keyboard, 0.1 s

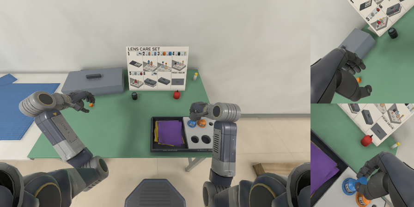R 208 555 344, 0 100 0, -21 0 98, 11, tips 16 34 124, 21 57 126, 4 62 126, -12 54 122, -28 56 109. L -338 495 376, 2 99 14, -17 14 -98, 40, tips 15 -19 124, 21 -74 125, 4 -74 125, -12 -75 122, -28 -77 109. Base. Head 0 52. Camera 1498, 0 78 62, 100 0 0

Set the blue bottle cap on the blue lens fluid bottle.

R> f5 x11 L> x1
